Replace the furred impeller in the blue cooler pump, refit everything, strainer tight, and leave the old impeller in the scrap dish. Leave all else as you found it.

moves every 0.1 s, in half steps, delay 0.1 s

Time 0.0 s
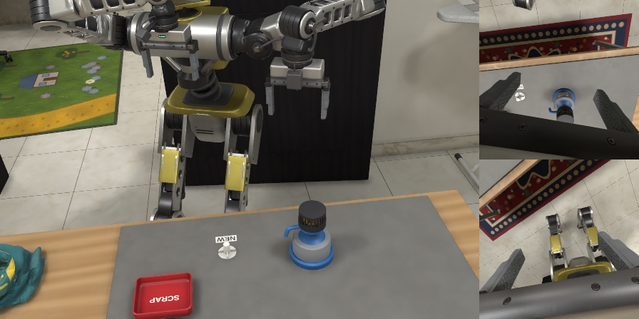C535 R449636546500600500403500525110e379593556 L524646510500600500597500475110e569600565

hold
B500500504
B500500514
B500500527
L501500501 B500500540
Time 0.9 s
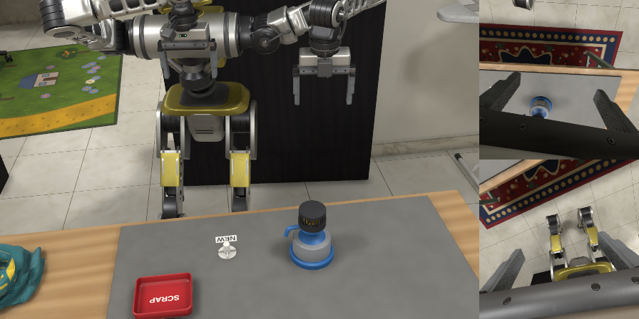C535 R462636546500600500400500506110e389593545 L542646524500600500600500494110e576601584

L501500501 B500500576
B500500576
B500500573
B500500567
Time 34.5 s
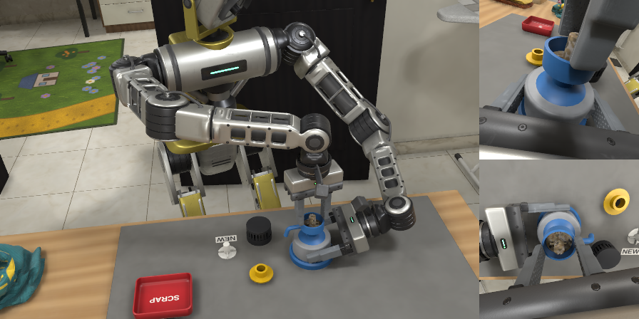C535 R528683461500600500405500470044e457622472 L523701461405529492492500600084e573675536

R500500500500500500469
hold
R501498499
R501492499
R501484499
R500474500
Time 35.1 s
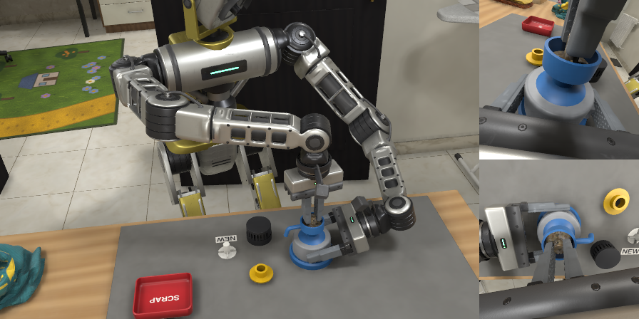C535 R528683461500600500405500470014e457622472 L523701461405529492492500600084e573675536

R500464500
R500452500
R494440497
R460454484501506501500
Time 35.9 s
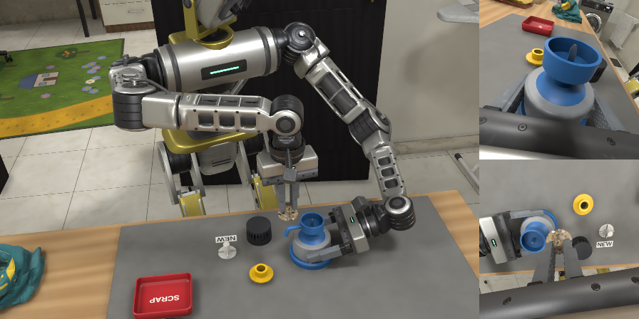C535 R512670455500600499402500479014e443613469 L523701461405529492492500600084e573675536

R398504462501516501500
R398506462501516501500
R400508464500516500500
R401512465500516500500
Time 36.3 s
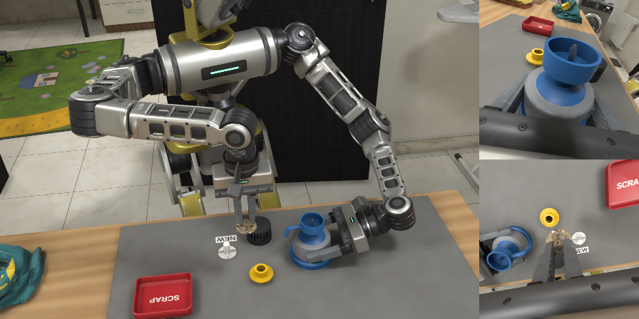C535 R490671447500600500400500491014e423614466 L523701461405529492492500600084e573675536

R400514464500518500500e418506511
R400520464500518503500e421506517
R403524467500516503500e428512518
R405532466501516501500e433520519
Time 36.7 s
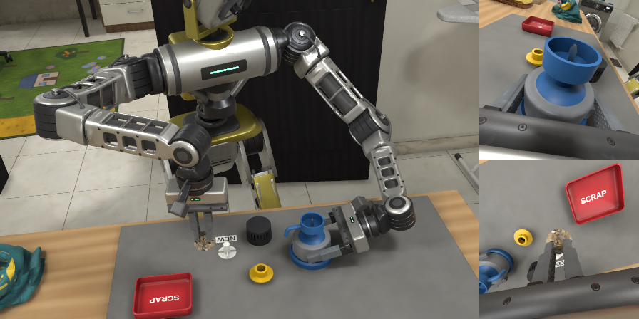C535 R469674440500600500400500504014e405615468 L523701461405529492492500600084e573675536

R408540466500516500500e441522519
R421558470500516500500
R441572478500516500500
R467568488
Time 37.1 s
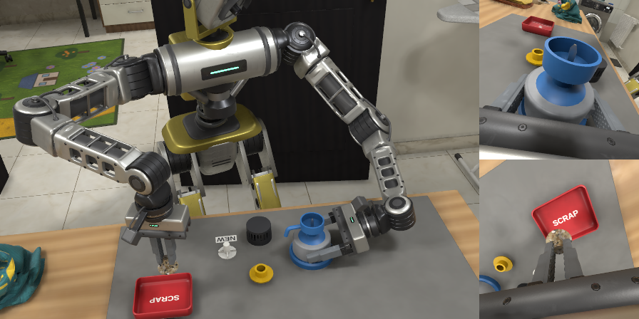C535 R451684433500600500401500516014e392620472 L523701461405529492492500600084e573675536

R487550496
R499528499
hold
hold
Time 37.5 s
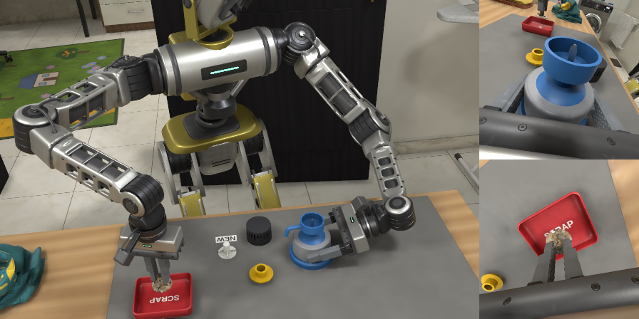C535 R448694432500600500402500519014e390625473 L523701461405529492492500600084e573675536

hold
R501532501
R501560501
R500554500
R500528497
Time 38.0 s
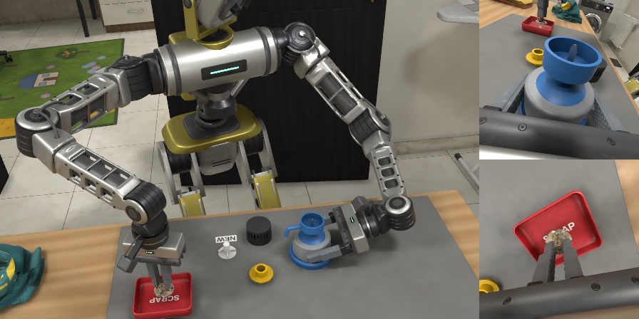C535 R448700433500600501402500518014e391628472 L523701461405529492492500600084e573675536

R500510500
hold
hold
hold
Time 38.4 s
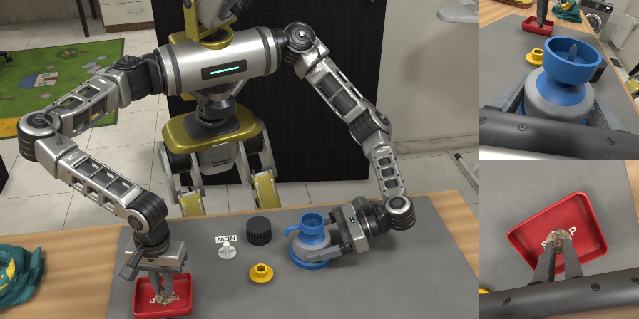C535 R448703432500600500402500519014e391629472 L523701461405529492492500600084e573675536

R501500499500500500516
hold
hold
hold
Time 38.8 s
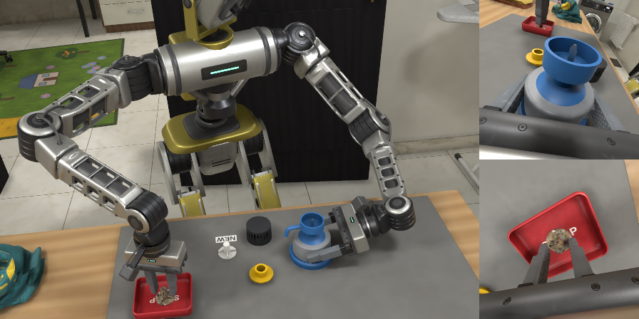C535 R448703432500600500402500519030e391629472 L523701461405529492492500600084e573675536

R500498500
R500478500
R504456504
R525444526500492500500e501470501
R550446552500484500500
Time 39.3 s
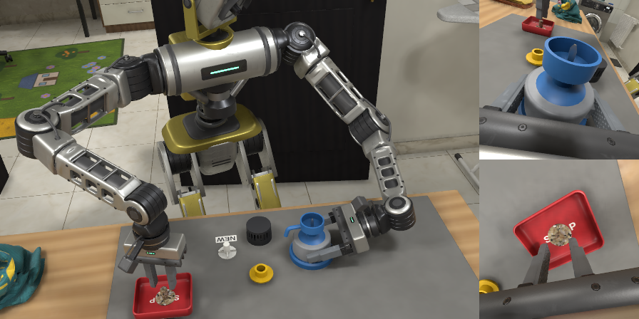C535 R449697433500600500402500518030e390627472 L523701461405529492492500600084e573675536

R569458570500480500500
R578476578500480500500
R581492581501480501500
R582500582501480501500
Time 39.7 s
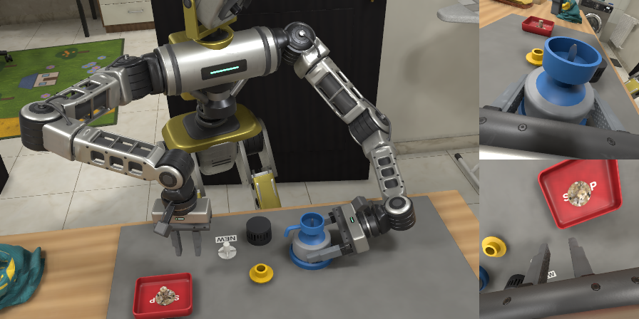C535 R464690448500600500400500504030e395622471 L523701461405529492492500600084e573675536

R581512581500480500500e563496479
R572524573501482499500e563500482
R543532545501488499500
R515534516
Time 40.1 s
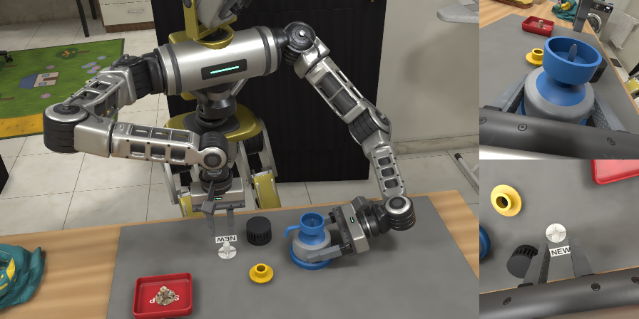C535 R479693464500600500401500490030e408622466 L523701461405529492492500600084e573675536

R501522501
hold
hold
hold
R497532494
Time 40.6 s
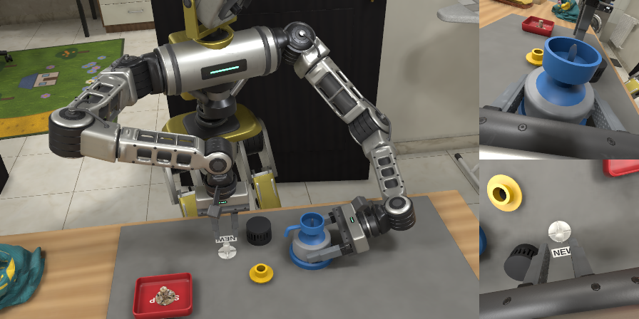C535 R480696465500600500401500489030e410624466 L523701461405529492492500600084e573675536

R497560492
R497554494
R500528497
R501510499
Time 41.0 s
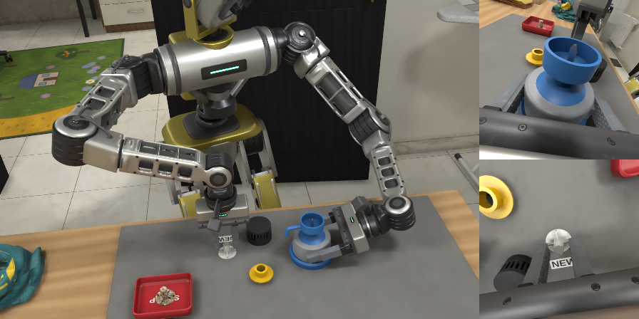C535 R479705464500600500401500489030e411628465 L523701461405529492492500600084e573675536

hold
hold
R500500500500500500470
hold
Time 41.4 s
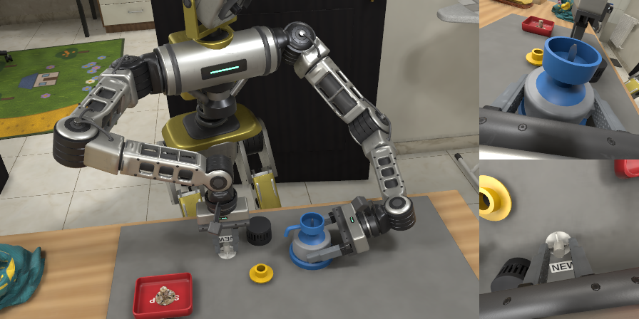C535 R480706464500600500401500489030e411629465 L523701461405529492492500600084e573675536

hold
hold
R500496500
R500474500
R500446500
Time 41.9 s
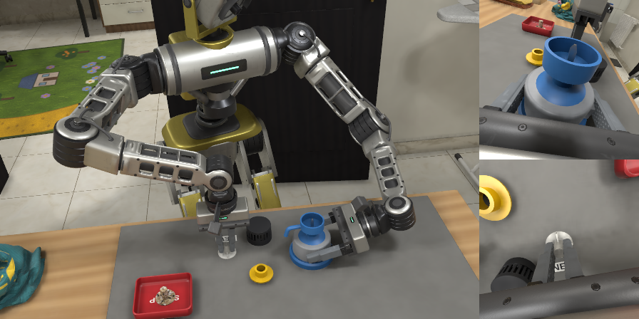C535 R480706464500600500401500489014e411629465 L523701461405529492492500600084e573675536

R508422500
R518410498
R537412499e528452502
R552420497
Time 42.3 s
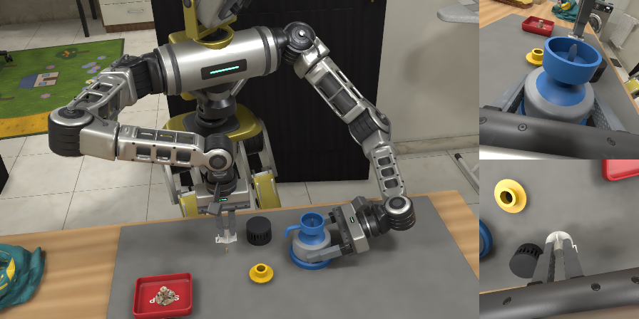C535 R481691464500600500401500489014e410622466 L523701461405529492492500600084e573675536

R568430495
R579442494500502500500
R589456493
R593466494
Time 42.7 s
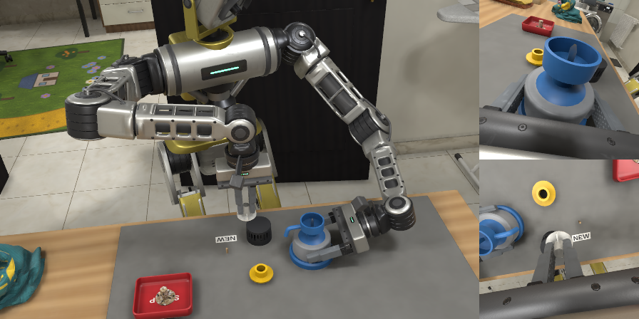C535 R495676463500600500401500490014e423615466 L523701461405529492492500600084e573675536

R596476494
R597484492
R597496492
R590508494
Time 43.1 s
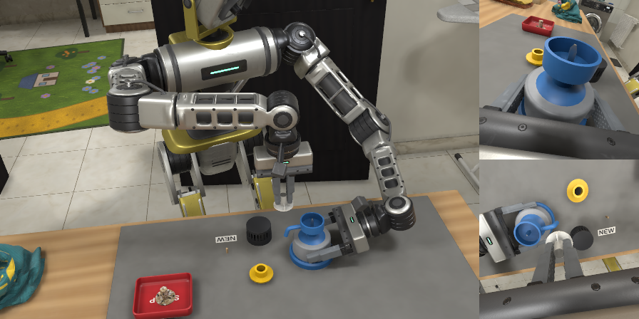C535 R515670462500600500401500490014e443614469 L523701461405529492492500600084e573675536

R556520495
R520524496
R501518496
hold
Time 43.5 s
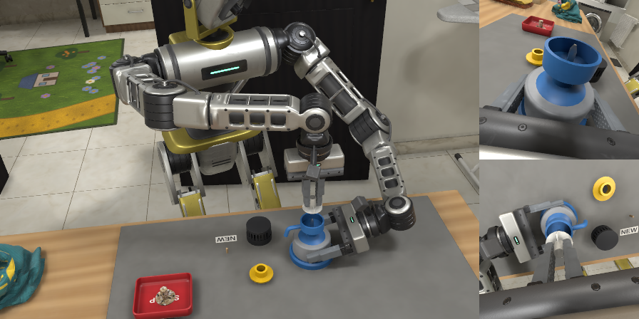C535 R528673461500600500401500490014e456617473 L523701461405529492492500600084e573675536

R500502500
hold
R499504499
R500520497
R500538494
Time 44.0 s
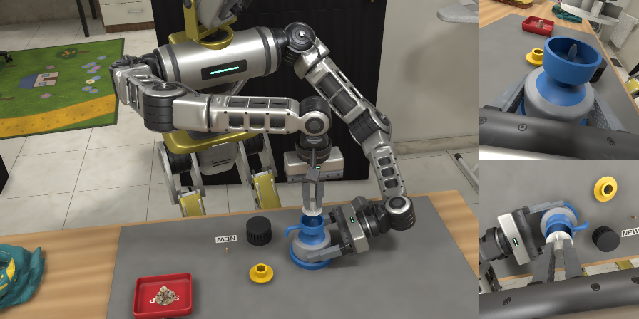C535 R528674461500600500401500490014e456617473 L523701461405529492492500600084e573675536

R501542496
R500534497
R500526500
R500524500
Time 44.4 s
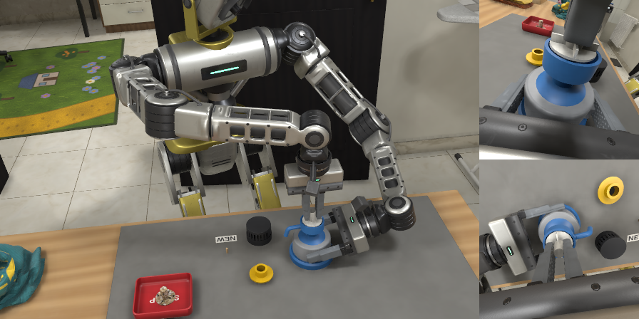C535 R528681460500600500401500490014e457621472 L523701461405529492492500600084e573675536

R500534500
R499542499
R499542499
R499538499
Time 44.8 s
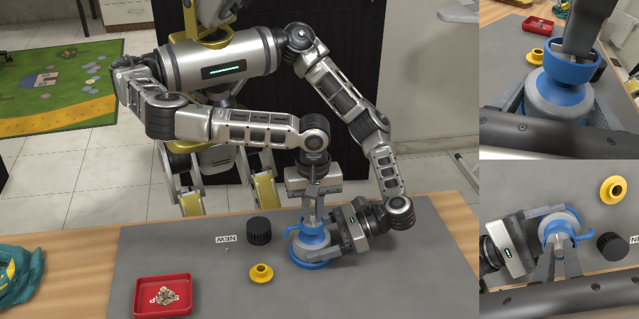C535 R528684460501600500401501490014e457622472 L523701461405529492492500600084e573675536

R499532499
hold
hold
R499514499
R499502499
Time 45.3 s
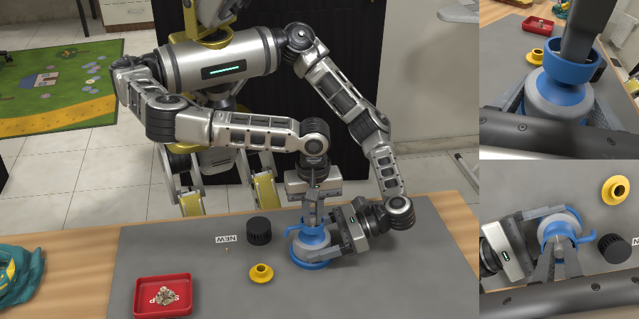C535 R528685460501600500401501490014e457623472 L523701461405529492492500600084e573675536

R500498500
hold
hold
R500498500501500501510
R500498500501500501505
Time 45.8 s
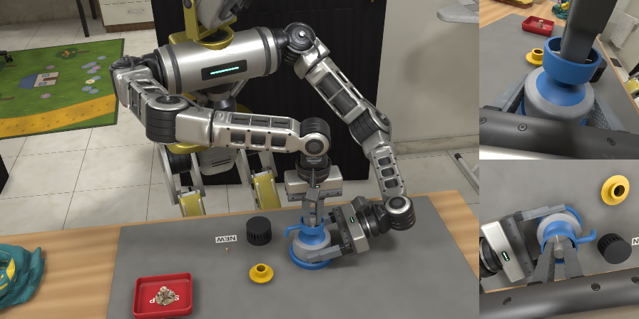C535 R528685460500600500401500490014e457623472 L523701461405529492492500600084e573675536

hold
hold
R500484500e497482503
R500456500e499470504
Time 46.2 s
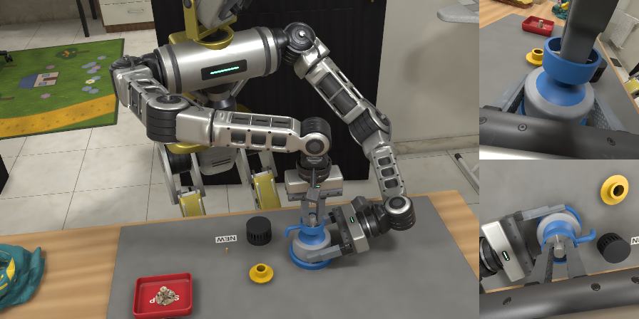C535 R528685461500600500401500490019e457623472 L523701461405529492492500600084e573675536

R481444491
R448458473
R422482457500498500500
R412506453
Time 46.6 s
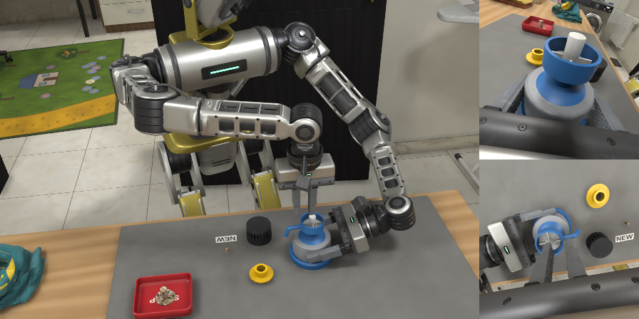C535 R521675457500600500401500490019e452617471 L523701461405529492492500600084e573675536

R415528456500498500500
R421548459
R437568468500498500500
R455586477
